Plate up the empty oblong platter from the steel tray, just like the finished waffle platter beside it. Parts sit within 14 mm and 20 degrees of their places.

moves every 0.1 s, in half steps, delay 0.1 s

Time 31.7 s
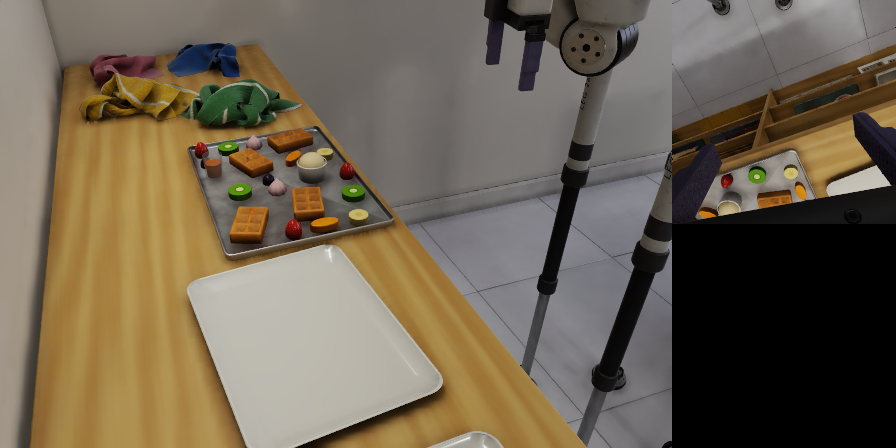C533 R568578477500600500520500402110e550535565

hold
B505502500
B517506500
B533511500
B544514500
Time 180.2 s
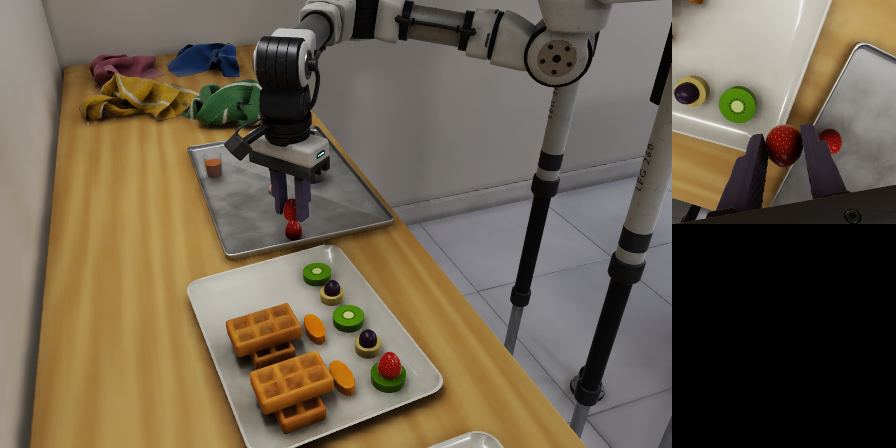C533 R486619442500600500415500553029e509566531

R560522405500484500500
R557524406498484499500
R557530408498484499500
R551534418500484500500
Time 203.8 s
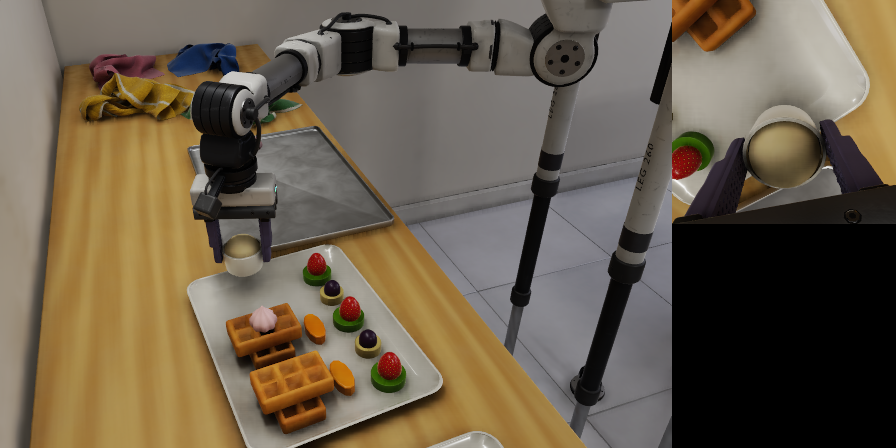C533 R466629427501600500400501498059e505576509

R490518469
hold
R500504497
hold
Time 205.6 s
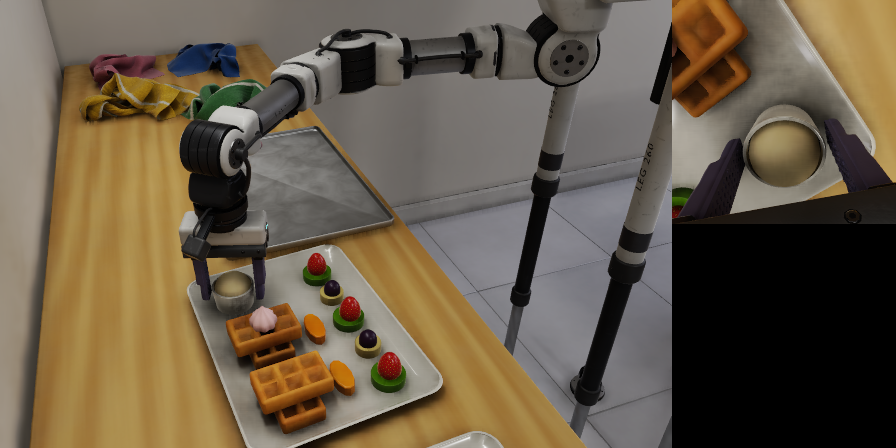C533 R464637419500600500400500498066e505579499

R499474502
R496450512
R494432525e497474518
R487424550
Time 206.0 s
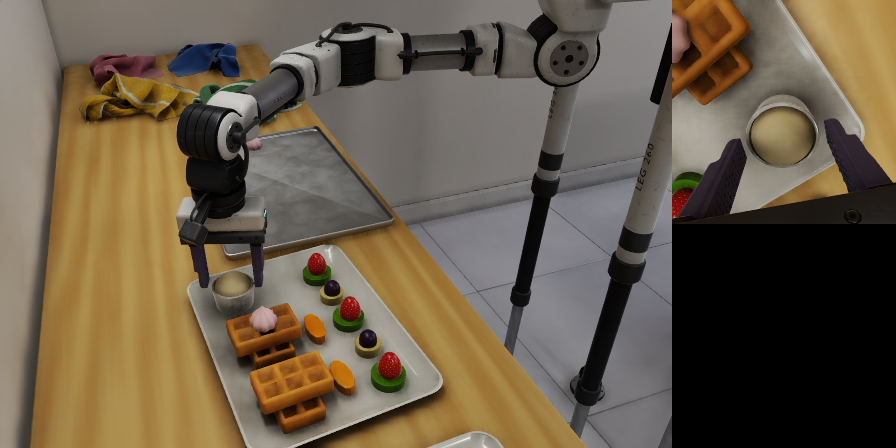C533 R463630420500600500400500498066e505576500

R482432571500500500481
R475446590
R475462598
R473474601
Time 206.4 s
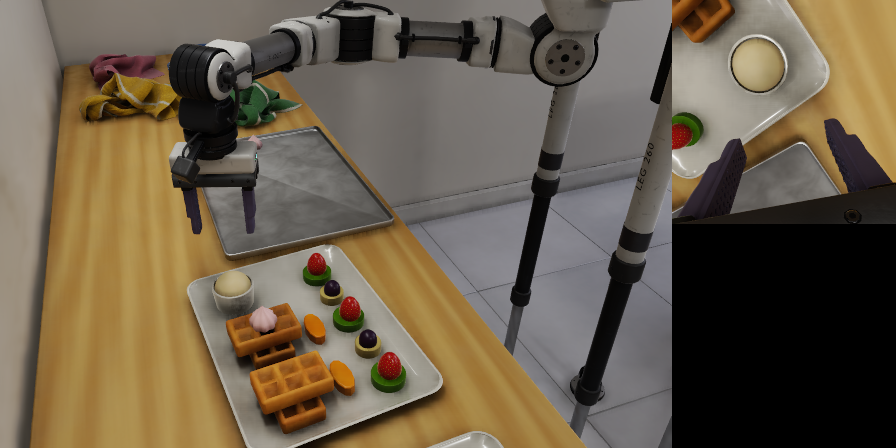C533 R460617435500600500400500498066e505571511

R473484604
R472492605
R472496605
R472500605
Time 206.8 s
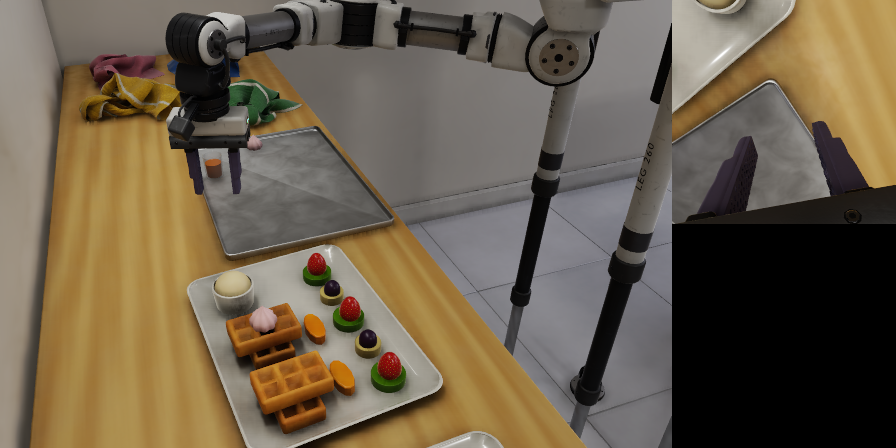C533 R454614457500600500400500498047e507569527

R473504604
R472510605
R472512605e521516557
R473516604e522514552
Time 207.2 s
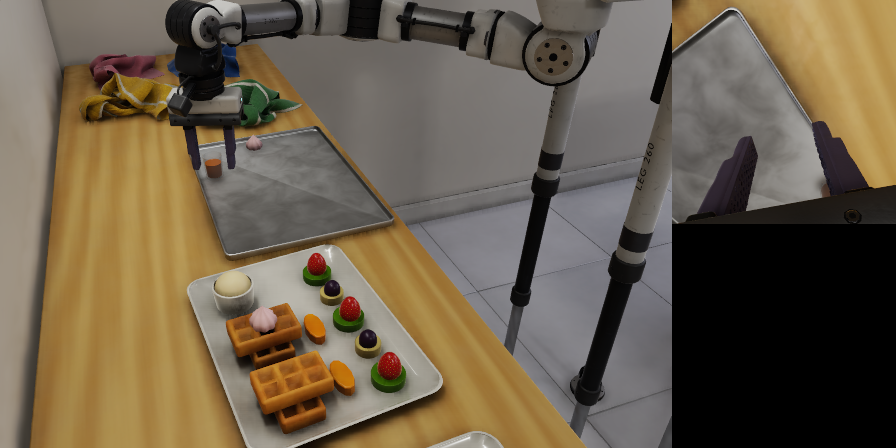C533 R449615479500600500400500498047e512569541

R474520602e519512545
R473522604
R473524601
R477530591
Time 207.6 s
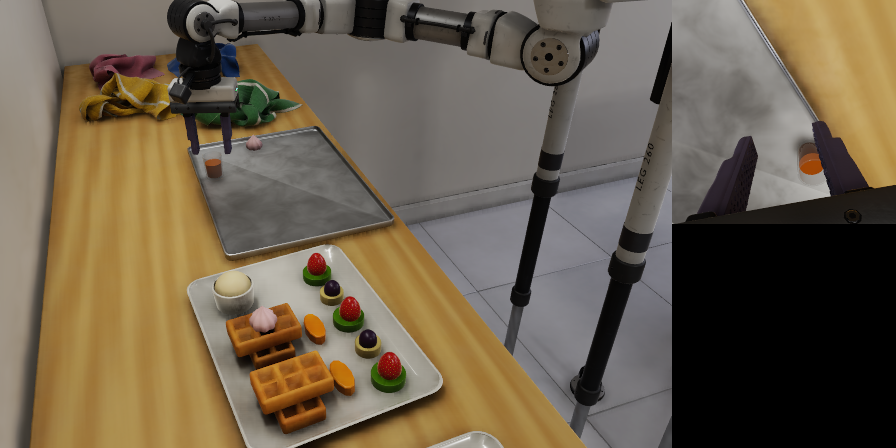C533 R443619500500600500400500498047e516572551

R479532578
R486528554
R491522530
R496512512
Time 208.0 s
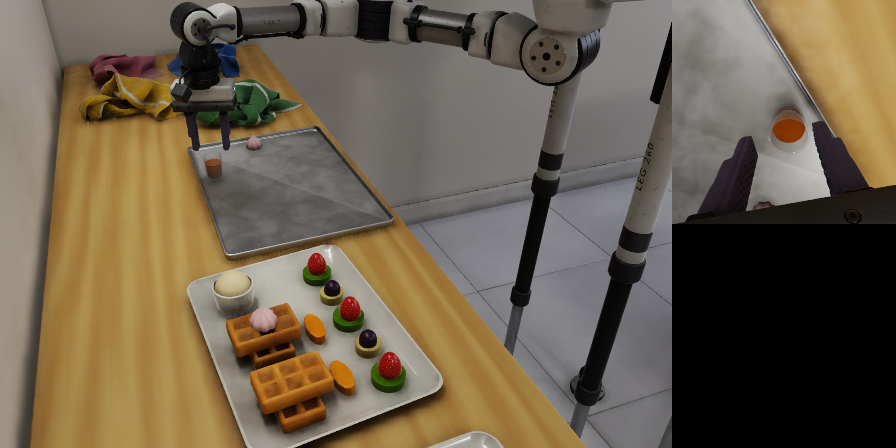C533 R440625514500600500400500498047e519575556

hold
hold
hold
R500512500
R498526499
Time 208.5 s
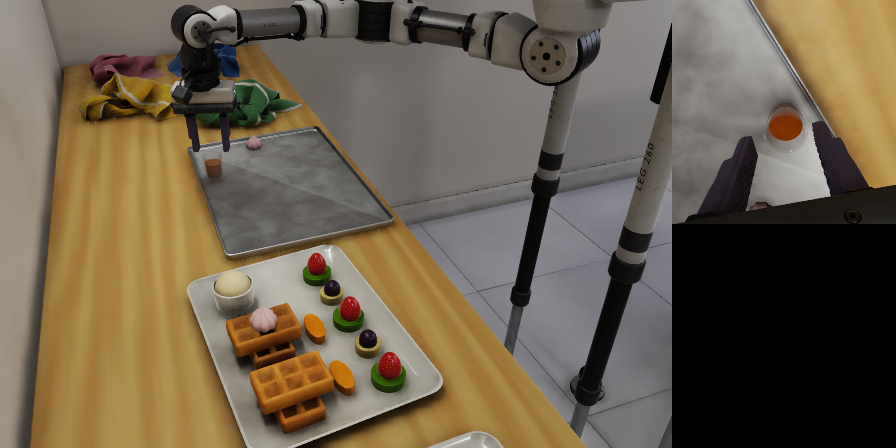C533 R439626515500600500400500498047e520576557

R498542499
R498548499500500500497
R499538502500500500496
R500522500
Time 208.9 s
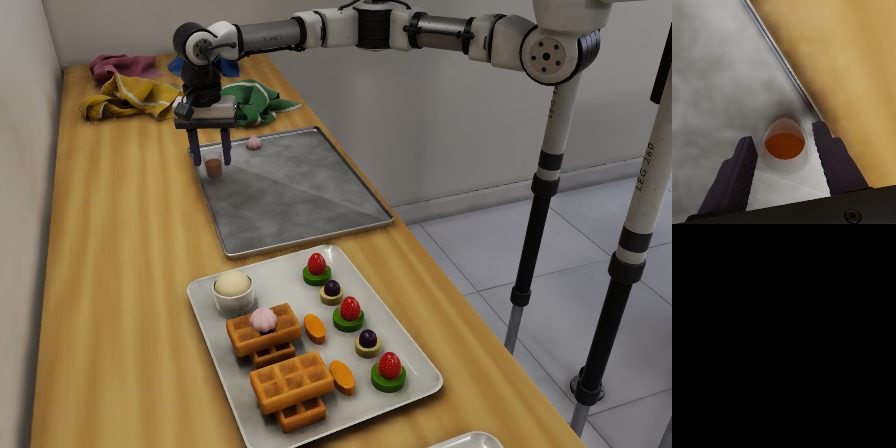C533 R439634515500600500400500498047e520579557

hold
hold
R500500500500500500497
hold
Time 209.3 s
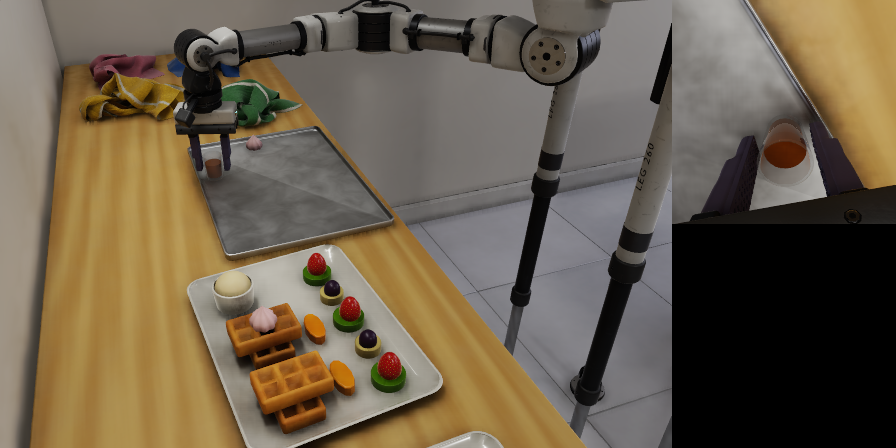C533 R439636515500600500400500498040e520580556

R499500502500500500497
hold
R500500500500500500497
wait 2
R501488498500500500496
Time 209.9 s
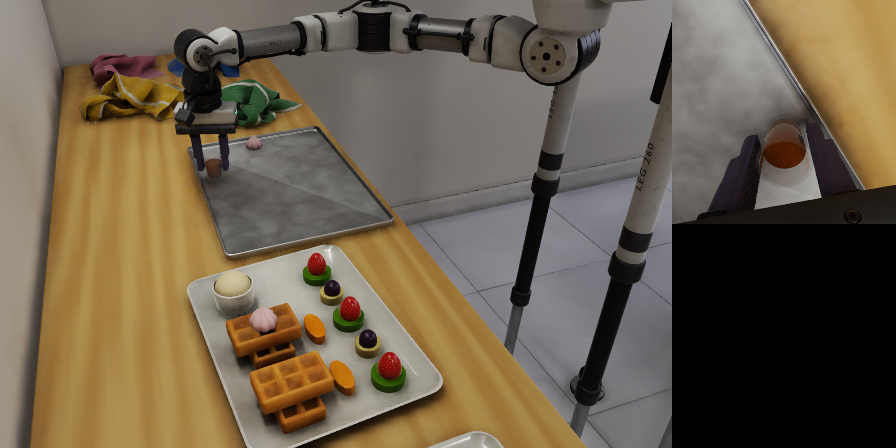C533 R439636515500600500400500498037e520580556

R503476492500500500508
R514466470
R528464444
R537468421
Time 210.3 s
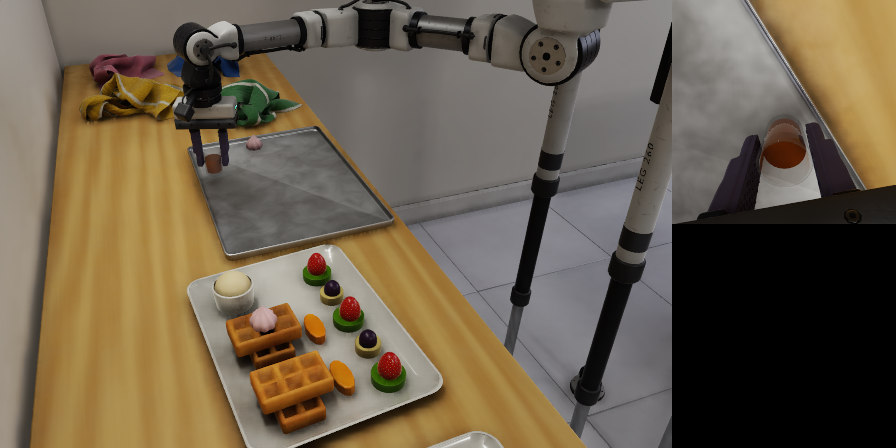C533 R440632513500600500400500498037e519578556

R543474408
R545482402e486500478
R546488400
R546492403
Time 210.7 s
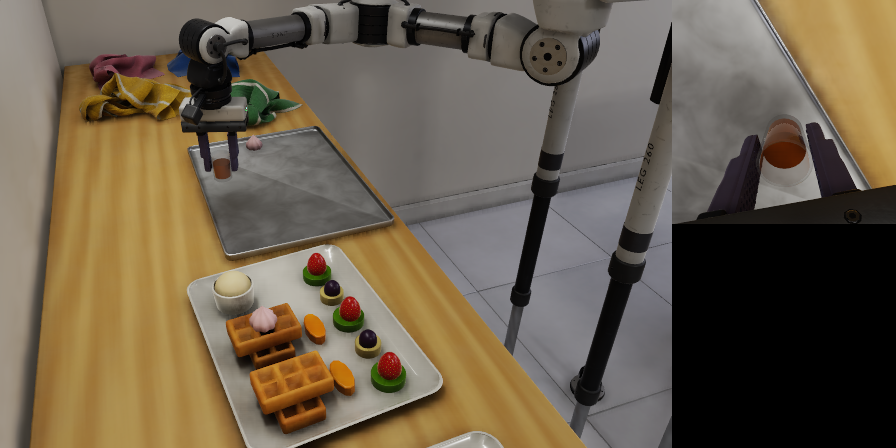C533 R448627495500600500400500498037e517576553

R546492400
R546494400
R546498400
R546500403
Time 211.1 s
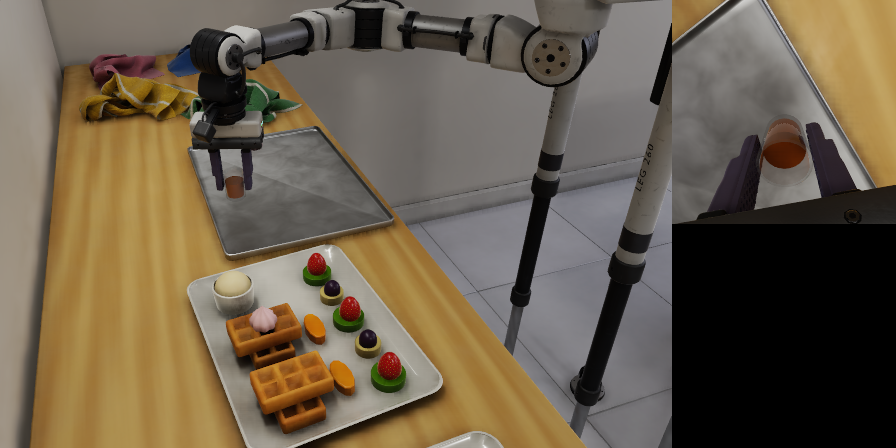C533 R459625472500600500400500498037e512576543

R546500403
R546502403
R546504400e480508435
R546508400
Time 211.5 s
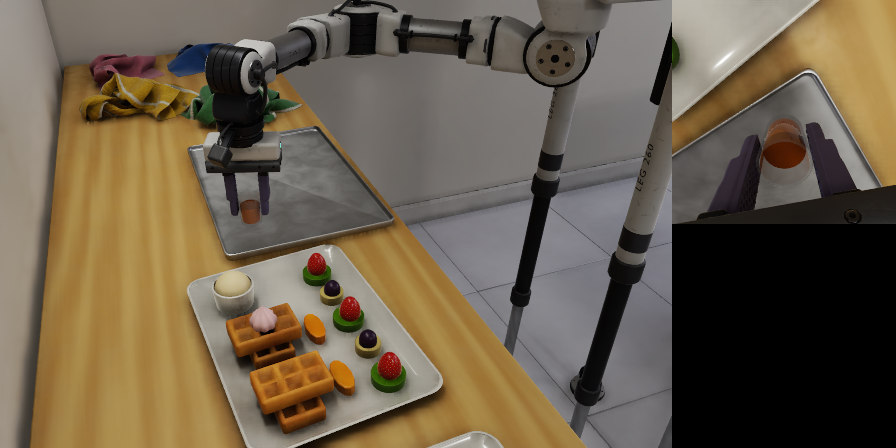C533 R467625454500600500400500498037e509575534

R546510403
R542514412
R537516423
R525518447
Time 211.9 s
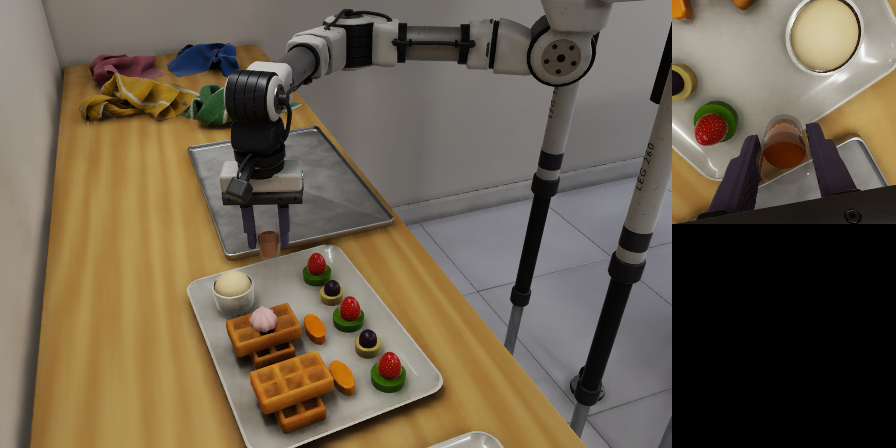C533 R477628432500600500400500498037e505577517

R514516470
R504510488
hold
R500500500
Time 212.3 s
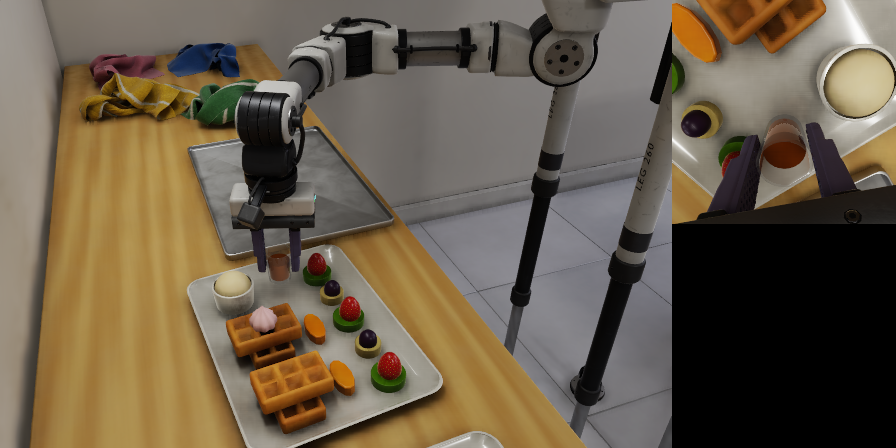C533 R480631426500600500400500498037e505578513

hold
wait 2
R501514498
R501526498
R501526498
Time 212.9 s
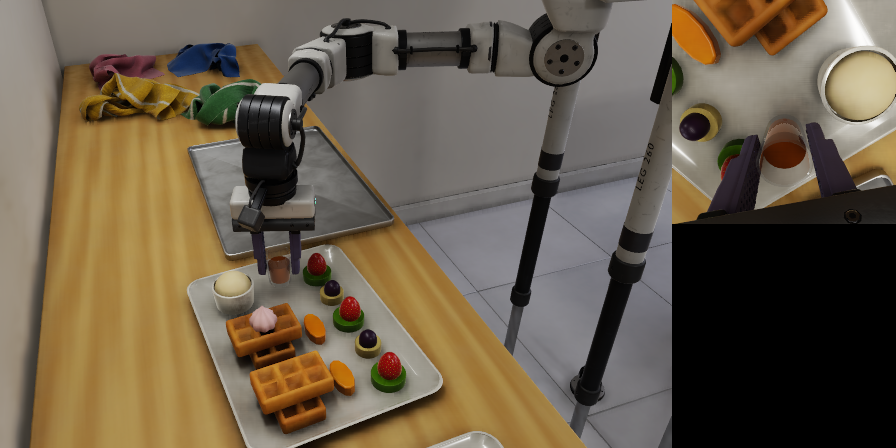C533 R480633426500600500400500498037e505579513

R500516500500500500510
R500506500499500502507
hold
hold
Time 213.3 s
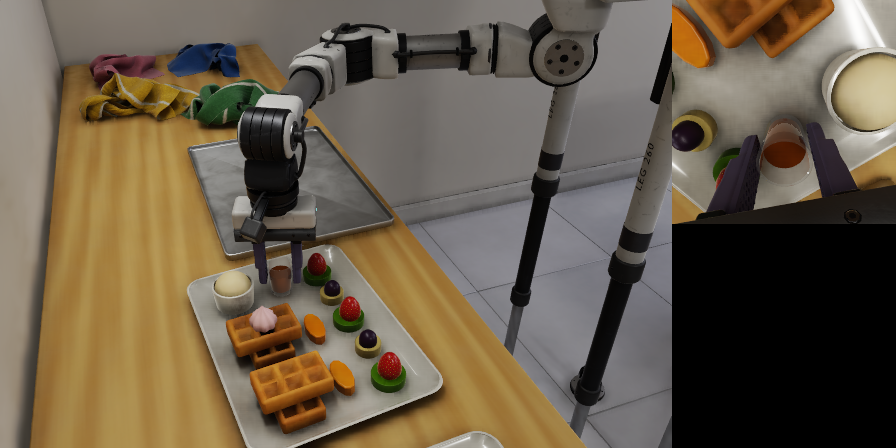C533 R480636426500600500400500498045e505580513

hold
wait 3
R500488500
R500472500
R500446500
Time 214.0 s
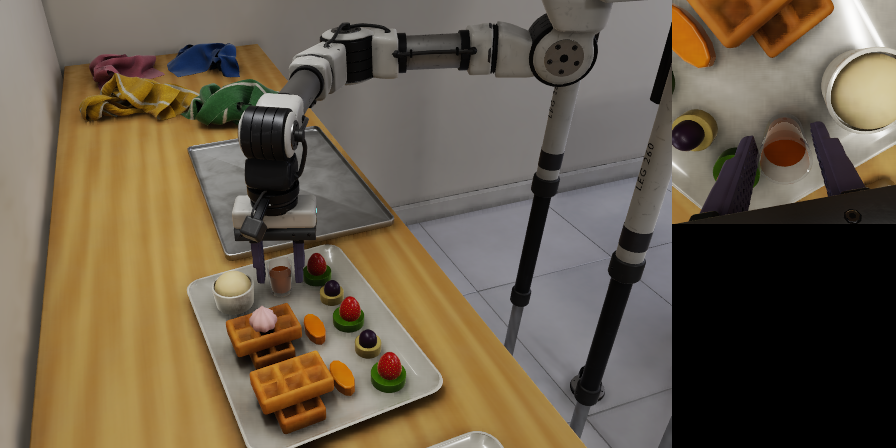C533 R480635426500600500400500498044e505580514

R497428508
R490434542
R483454579e507484563
R477474601e514498588
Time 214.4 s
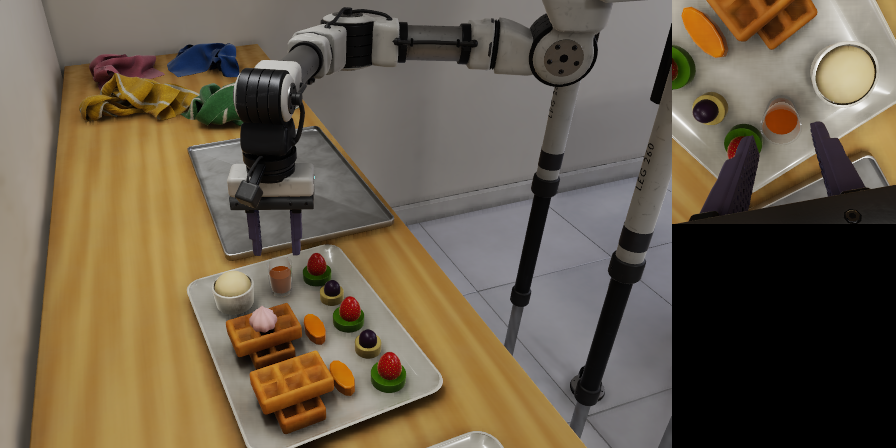C533 R479621432500600500400500498044e506573520

R475486608e519502592
R477494609e523504589
R477498609
R476504610
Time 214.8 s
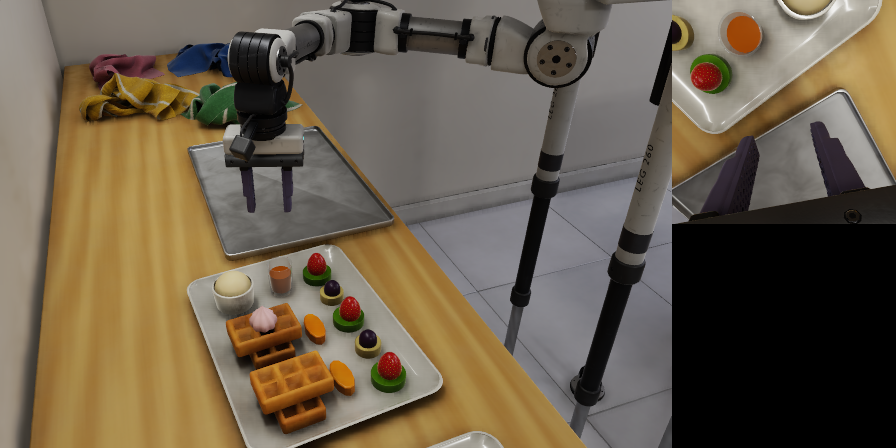C533 R475619451499600499400499498044e509574534

R476504610
R477504609
R477506609
R477508609
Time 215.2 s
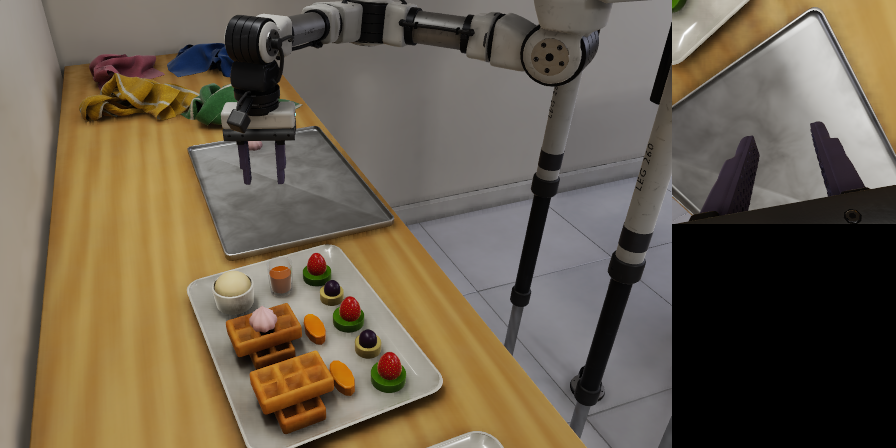C533 R470619473500600499400499498044e516574551

R477508609
R477508609e538512554
R476510610
R474512609
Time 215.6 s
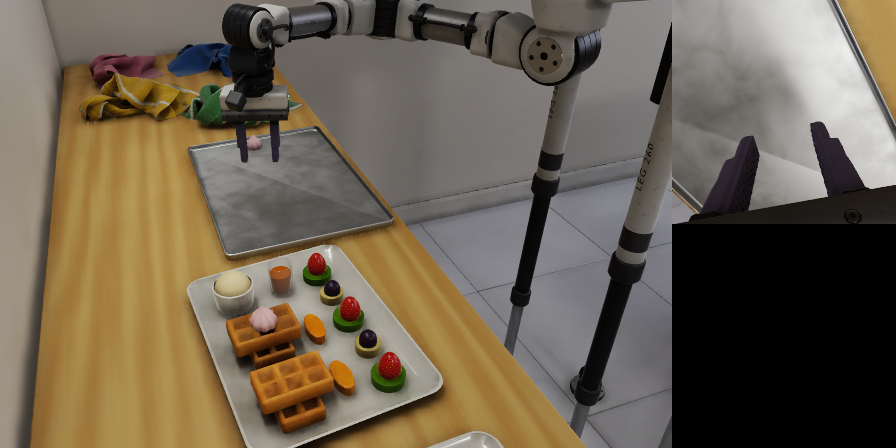C533 R466621496500600499400500498044e525576564

R477512609
R478514607
R477516609
R475518608
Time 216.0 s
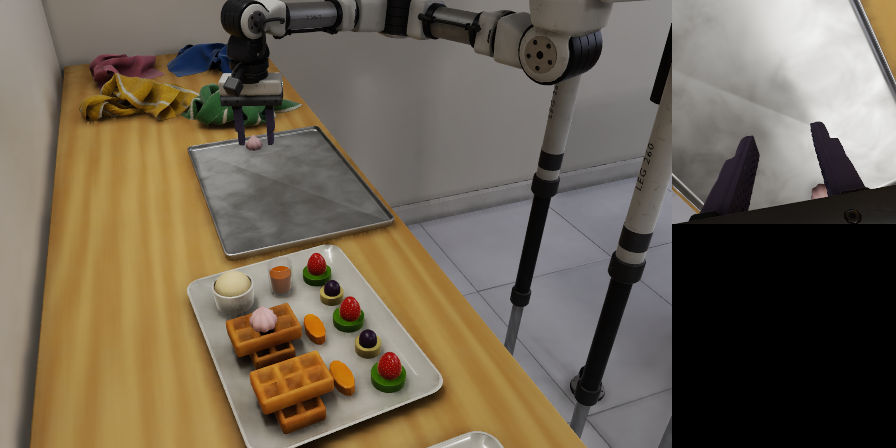C533 R461623518500600499400500498044e533577573

R477520606503500500500
R480522598
R483524583e512512511
R488522558500500500500e511518508
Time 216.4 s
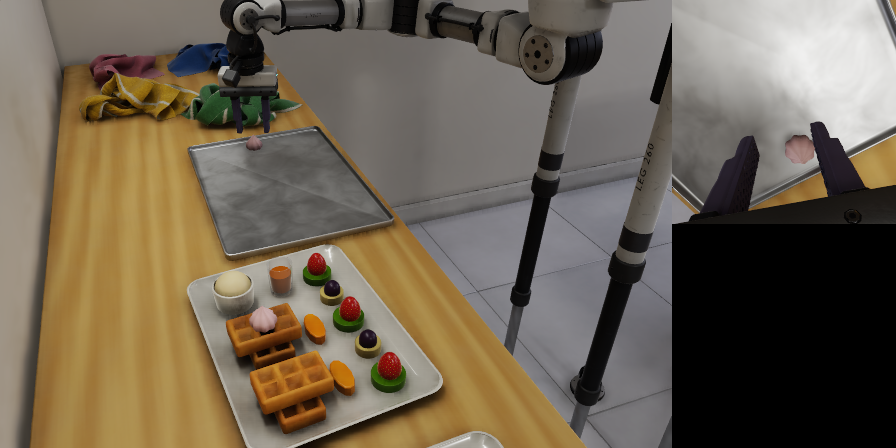C533 R456628542500600500400500498044e539579578

R491518533
R495508514
hold
hold
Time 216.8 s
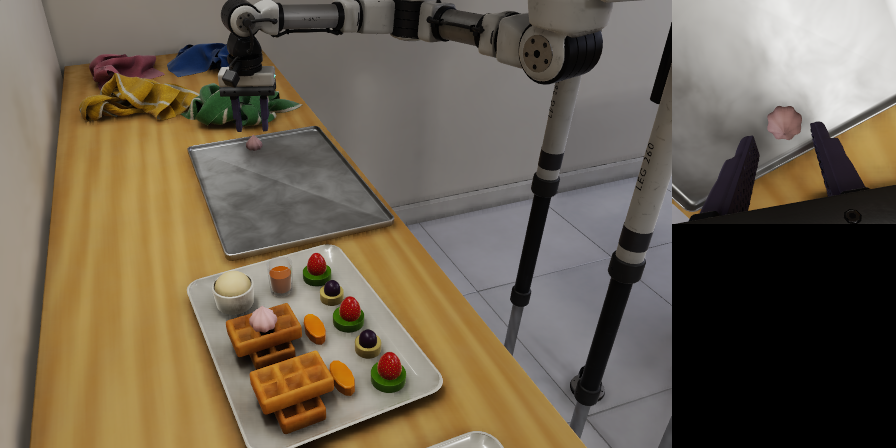C533 R454631549500600500400500498044e540581578

hold
R500512500
R500524500
R500538500
R500544500
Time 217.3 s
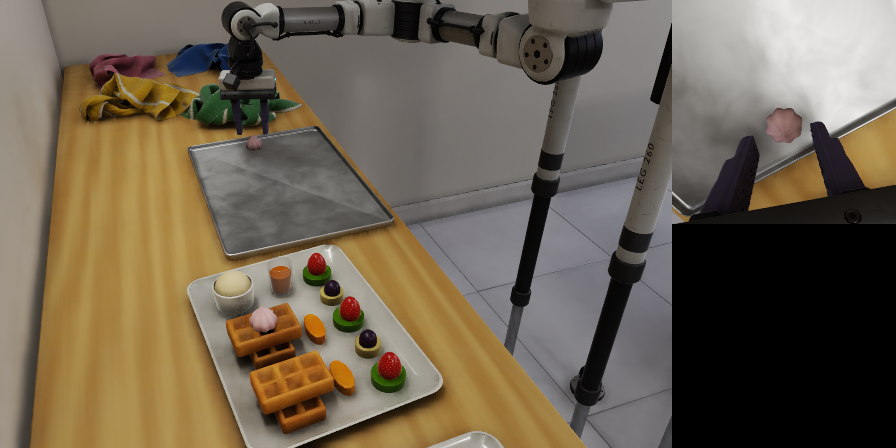C533 R454633549500600500400500498044e540582578

R500536500
R500520500
hold
hold
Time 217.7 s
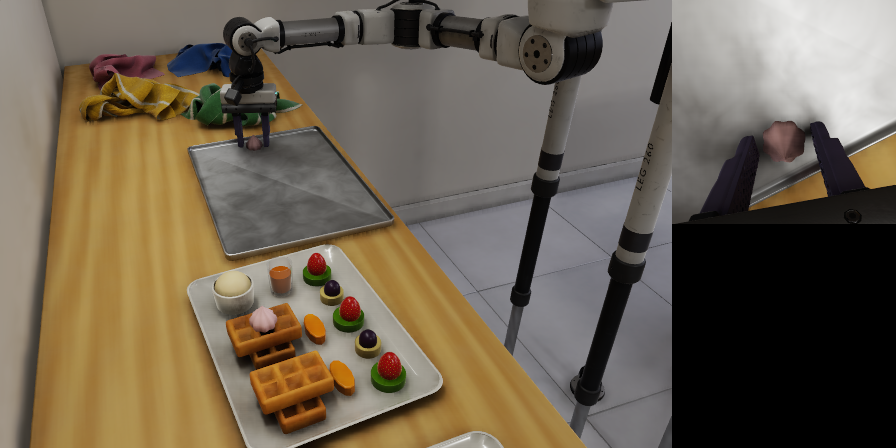C533 R454640549500600500400500498044e540585578

R500500500500500500492
hold
hold
hold
hold
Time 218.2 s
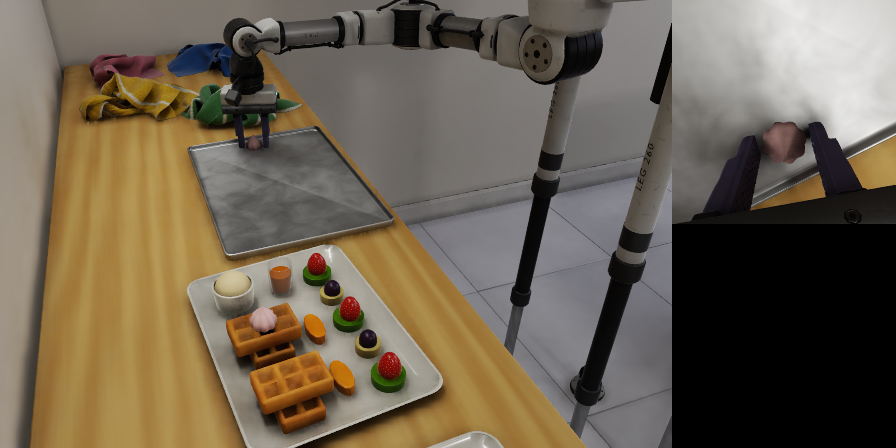C533 R454640549500600500400500498036e540585578

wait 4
R500500500500500500497
R500500500500500500497
R500500500500500500497
hold
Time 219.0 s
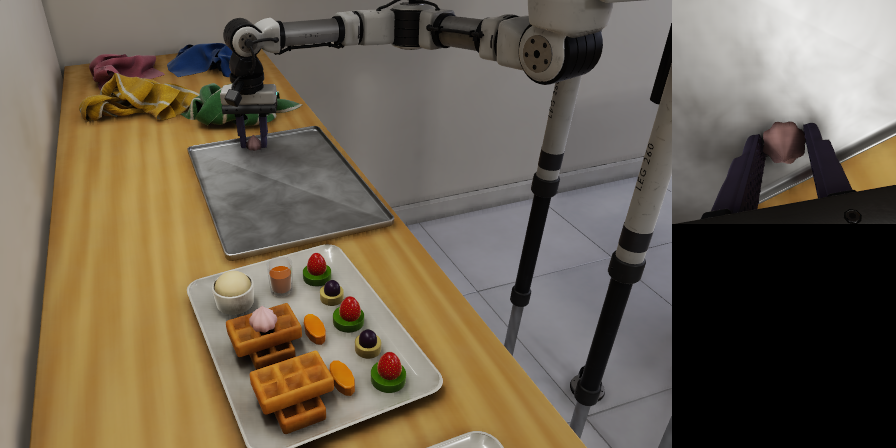C533 R454640549500600500400500498034e540585578

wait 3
R500488500
R500474500
R500462500
R500460500
R500472500
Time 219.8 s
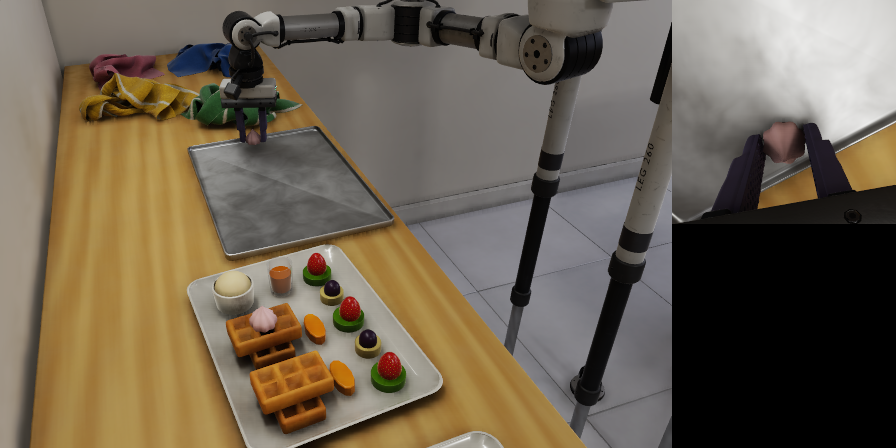C533 R454636549500600500400500498034e540583578

hold
hold
hold
R501488498
R501474491
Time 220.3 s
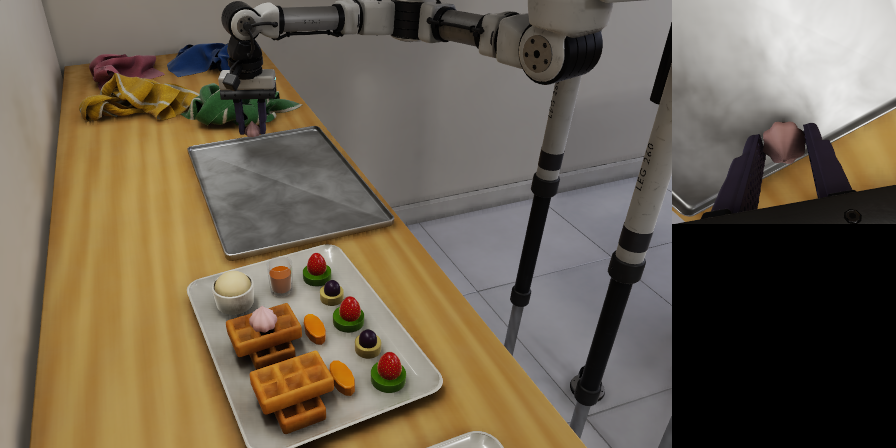C533 R454632549500600500400500498034e540581578

R506460467
R512454438
R517458409
R521466395
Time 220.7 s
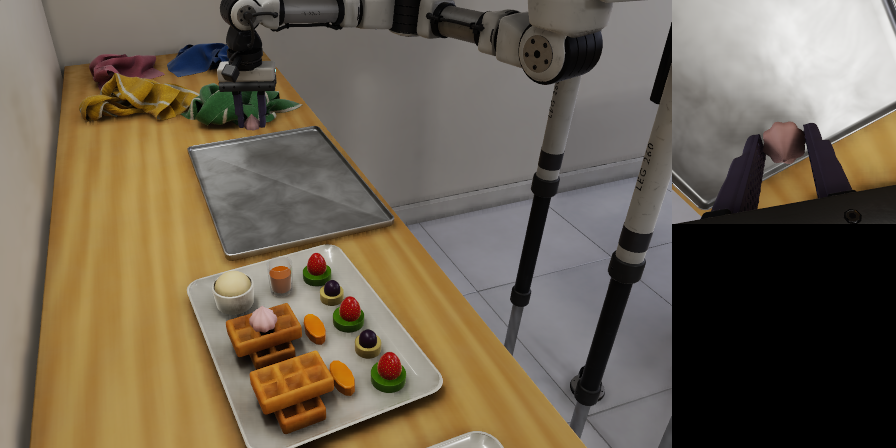C533 R456624540500600500400500498034e537577577

R521472387
R522476386e466498469
R525482385e463498462
R525486385
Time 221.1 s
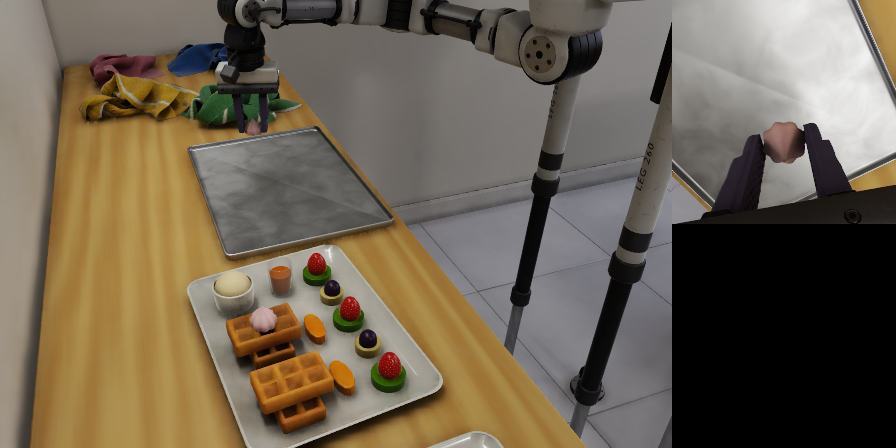C533 R460619520500600500400500498034e532575572

R522488386
R520488385
R523490384
R523492384
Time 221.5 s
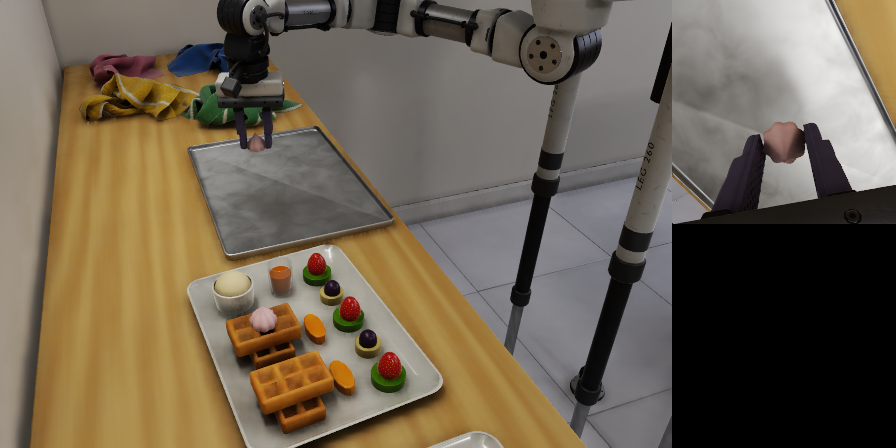C533 R465616493500600501400500498034e522573560

R523494384
R523494384499500502500
R523496384
R525496385e464498416
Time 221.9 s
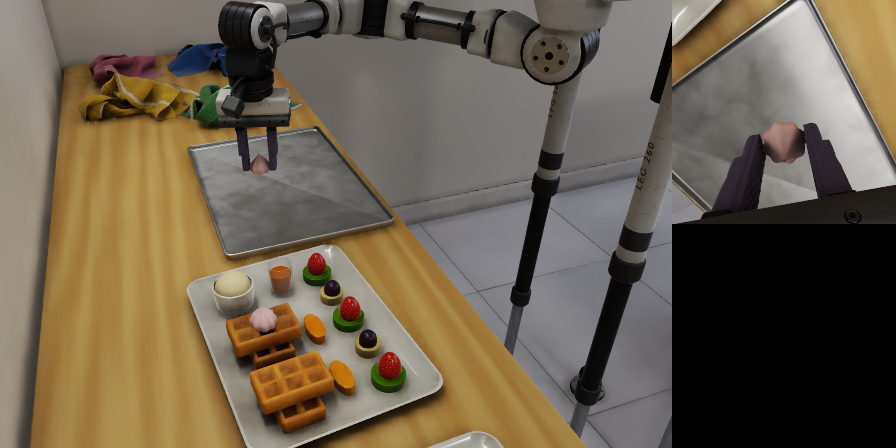C533 R470615469500600500400500498034e513571545

R525498385e467500411
R523498384e473496410
R523500384e477496405
R523502384
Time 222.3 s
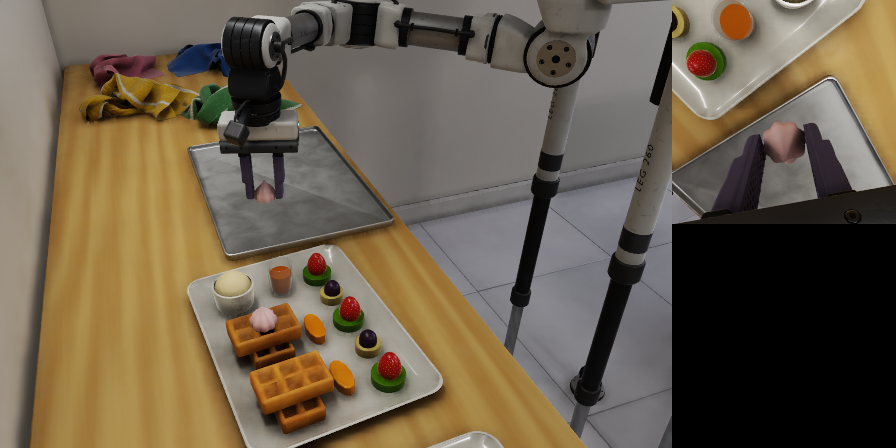C533 R474614448500600500400500498034e508570531

R525504385
R523504384
R523504384
R523506384
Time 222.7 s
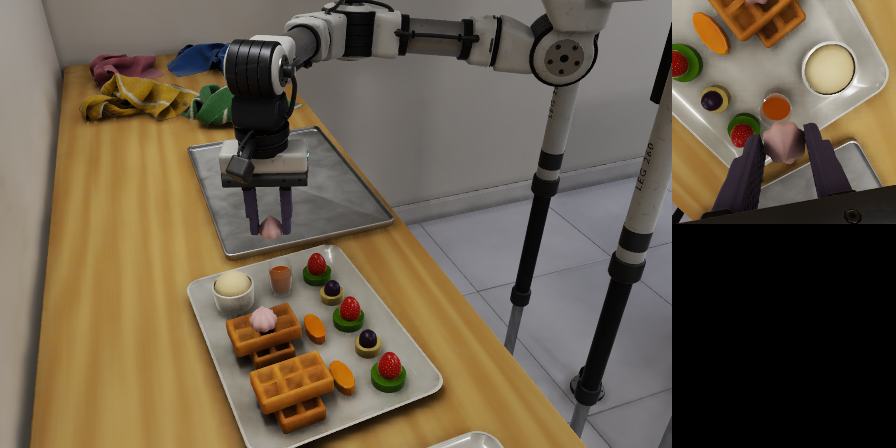C533 R479615424500600500400500498034e505569510

R525510385
R525512385
R524514387
R522518389
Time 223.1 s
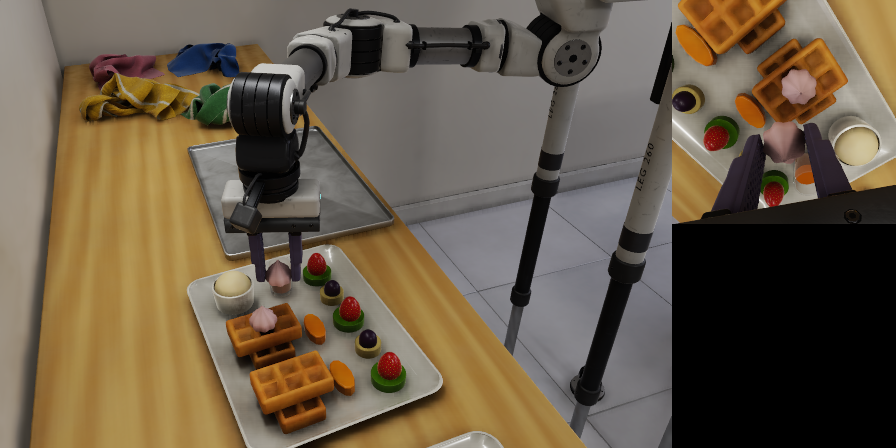C533 R484617400500600500400500498034e507569487

R521524397
R518528412
R512528442
R504526471
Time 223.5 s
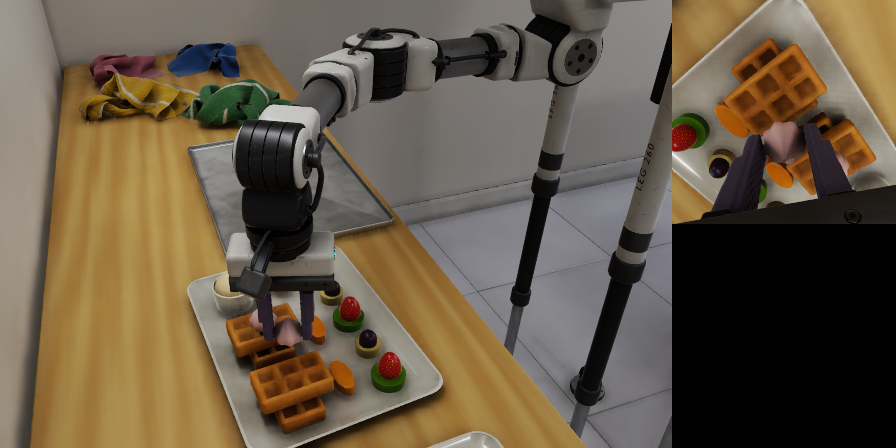C533 R488621379500600500400500498034e515570465

R500514490
R500504497
R501500498500500500500
hold
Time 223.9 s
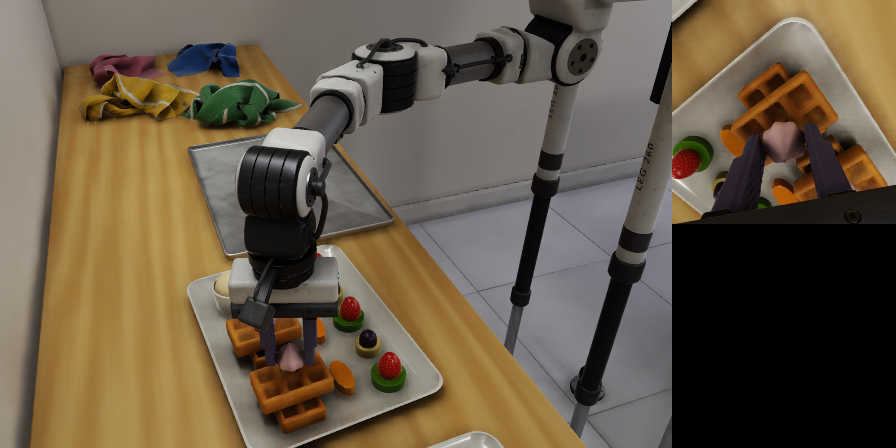C533 R488624375500600500400500498034e518572461

hold
R500512497
R499524494
R499524494
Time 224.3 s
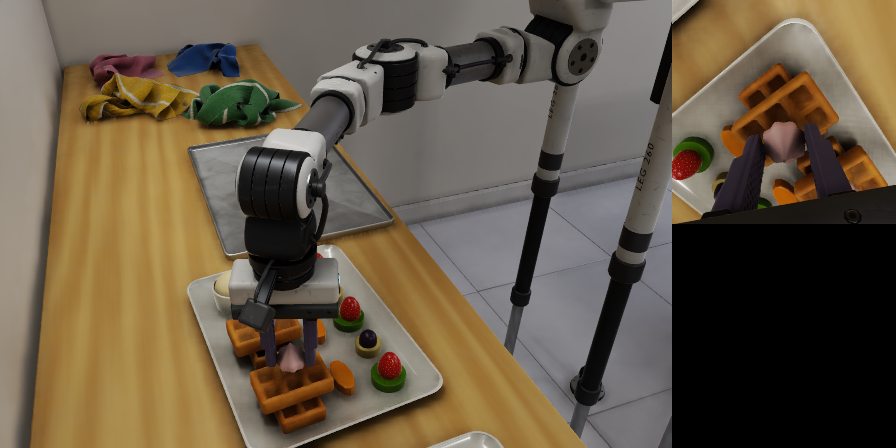C533 R488625375500600500400500498034e518572460

R498514499500500500507
R499506502
hold
hold
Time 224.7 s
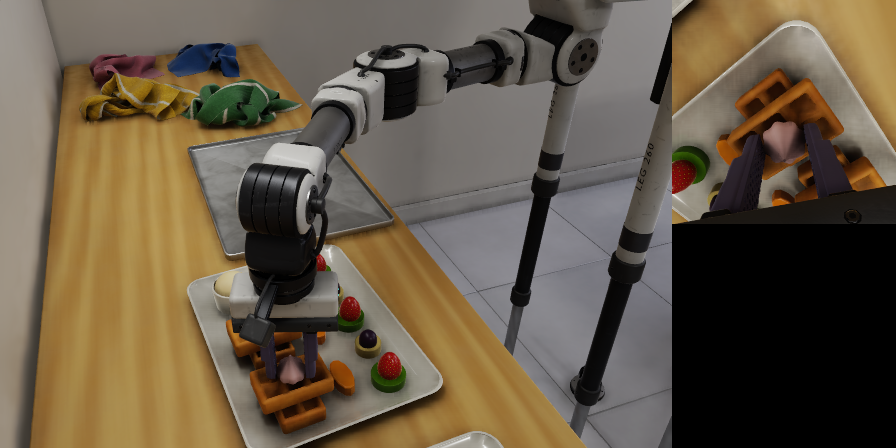C533 R488629374500600500400500498040e518574460

hold
hold
R500488500
R503476502
R513454509
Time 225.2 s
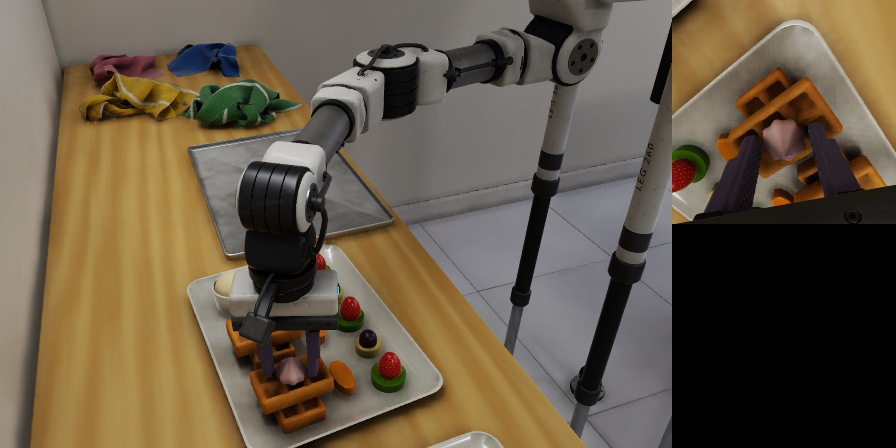C533 R488627374500600500400500498041e518574460

R527440521
R543432533
R556438545500500500540e471480558
R567444550500500500540e473482566
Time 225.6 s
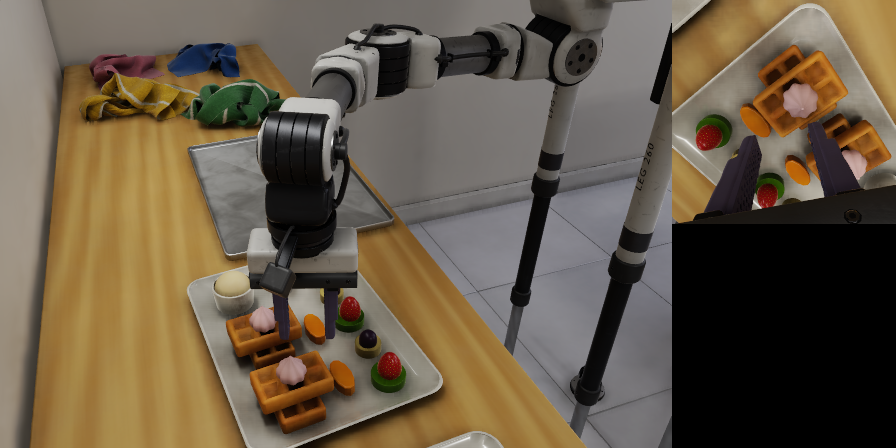C533 R495615379499600500400499498041e515568466

R574452555501500498540
R577460557501500498540
R576464559501500498540
R578468560498500499540e488462558
